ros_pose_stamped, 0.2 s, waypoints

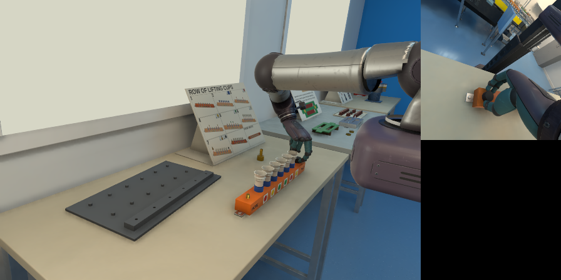R 379 -384 53, 0 0 -100, -91 41 0, 24, tips 14 27 125, 24 65 125, 6 67 125, -10 43 56, -22 42 51. Base. Camera 96 671 418, 51 -81 -29, -84 -55 6
pose: {position: {x: 0.3794, y: -0.3842, z: 0.0534}, orientation: {x: -0.545, y: 0.838, z: 0.000, w: 0.003}}
gripper: {position: 0.0241}
thumb: {thumb_x: 0.0141, thumb_y: 0.0269, thumb_z: 0.1246}
index: {index_x: 0.0244, index_y: 0.0647, index_z: 0.1246}
middle: {middle_x: 0.0057, middle_y: 0.0674, middle_z: 0.1249}
ring: {ring_x: -0.0101, ring_y: 0.0426, ring_z: 0.0556}
little: {little_x: -0.0218, little_y: 0.0418, little_z: 0.0508}
base: {forward: 0.0000, left: 0.0000, turn_left: 0.000}

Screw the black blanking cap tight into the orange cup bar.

pose: {position: {x: 0.3794, y: -0.3837, z: 0.0727}, orientation: {x: -0.548, y: 0.836, z: 0.001, w: 0.002}}
gripper: {position: 0.0281}
thumb: {thumb_x: 0.0137, thumb_y: 0.0251, thumb_z: 0.1236}
index: {index_x: 0.0244, index_y: 0.0676, index_z: 0.1246}
middle: {middle_x: 0.0057, middle_y: 0.0684, middle_z: 0.1249}
ring: {ring_x: -0.0106, ring_y: 0.0420, ring_z: 0.0562}
little: {little_x: -0.0214, little_y: 0.0418, little_z: 0.0509}
base: {forward: 0.0000, left: -0.0001, turn_left: 0.000}
